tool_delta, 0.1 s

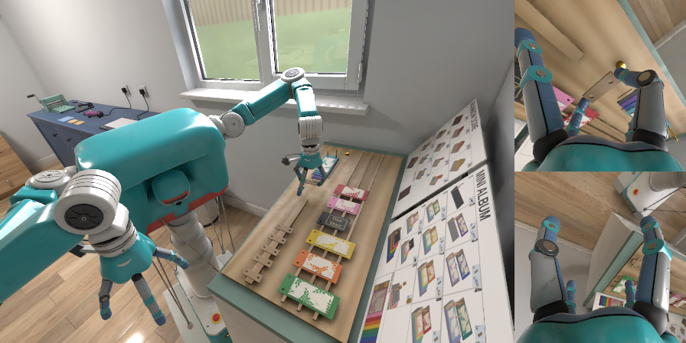R -258 403 254, -1 100 0, 80 1 60, 126, tips 0 -73 123, 72 0 123, 0 72 123, -72 0 123. L 125 546 716, -1 100 1, -84 -1 55, 55, tips 0 35 123, 93 0 111, 0 -34 123, -89 0 114. Base. Camera 611, -7 56 83, 99 13 0

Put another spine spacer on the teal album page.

R500500500 L446500493500500500485t500497499i501500500m500504499r496500496 B500500500
